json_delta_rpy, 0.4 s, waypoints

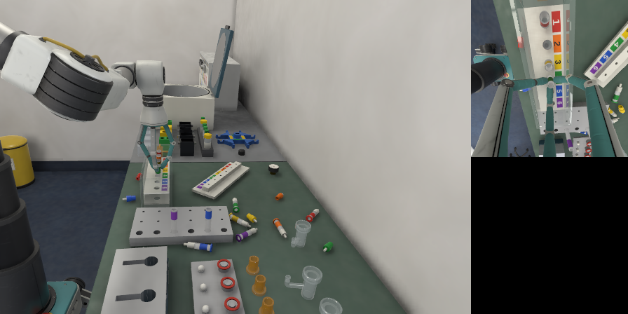R 446 98 94, 3 -2 -100, 86 -50 3, 14, tips 0 -11 197, 13 9 199, -11 8 199. Base. Camera 569 -812 541, 13 91 -40, 99 -11 8

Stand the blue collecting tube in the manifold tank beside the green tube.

{"arm": {"position": {"x": 0.4, "y": -1.2, "z": 16.4}, "rotation": {"roll": -0.2, "pitch": 0.1, "yaw": -0.2}, "grip": 0.09, "thumb": {"thumb_x": 0.0, "thumb_y": -1.5, "thumb_z": 0.1}, "index": {"index_x": -0.1, "index_y": 0.5, "index_z": -0.2}, "middle": {"middle_x": -1.1, "middle_y": 0.9, "middle_z": -0.1}}, "base": {"forward": 0.2, "left": 0.0, "turn_left": 0.0}}
